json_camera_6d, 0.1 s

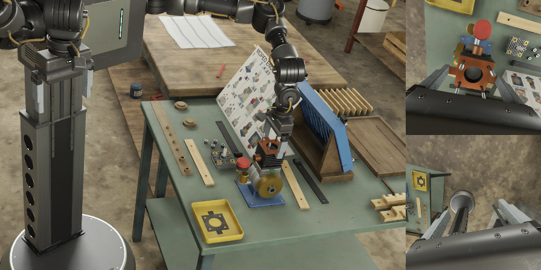R -309 -80 1258, -15 81 57, -71 32 -63, 110. L 233 34 1904, -15 81 57, -31 -58 75, 105. Base. Camera 2086, 15 -81 -57
{"right": {"position": [-0.309, -0.080, 1.258], "rotation": [0.692, 0.495, -0.525, -0.706, 0.316, -0.633], "gripper": 0.110}, "left": {"position": [0.233, 0.034, 1.904], "rotation": [-0.939, 0.064, -0.337, -0.309, -0.584, 0.751], "gripper": 0.105}, "base": [0.000, 0.000, 0.000]}

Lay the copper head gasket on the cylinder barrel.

{"right": {"position": [-0.310, -0.080, 1.258], "rotation": [0.692, 0.495, -0.525, -0.707, 0.316, -0.633], "gripper": 0.110}, "left": {"position": [0.233, 0.034, 1.905], "rotation": [-0.940, 0.065, -0.336, -0.309, -0.583, 0.752], "gripper": 0.110}, "base": [0.000, 0.000, 0.000]}
